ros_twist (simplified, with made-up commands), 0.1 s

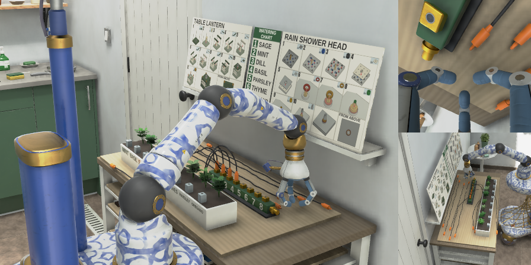R 619 75 893, -6 -14 -99, 100 3 -6, 29, tips 0 -23 133, 19 11 133, -20 11 133. Base. Camera -423 -1028 1623, 50 81 -31, 85 -53 0

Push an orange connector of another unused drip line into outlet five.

twist: {linear: {x: 0.027, y: 0.115, z: 0.024}, angular: {x: 0.00, y: -0.16, z: 0.18}}
gripper: {position: 0.029}
thumb: {thumb_x: 0.000, thumb_y: 0.000, thumb_z: 0.000}
index: {index_x: 0.000, index_y: 0.000, index_z: 0.000}
middle: {middle_x: 0.000, middle_y: 0.000, middle_z: 0.000}
cmd_vel: {linear: {x: 0.000, y: 0.000}, angular: {z: 0.00}}
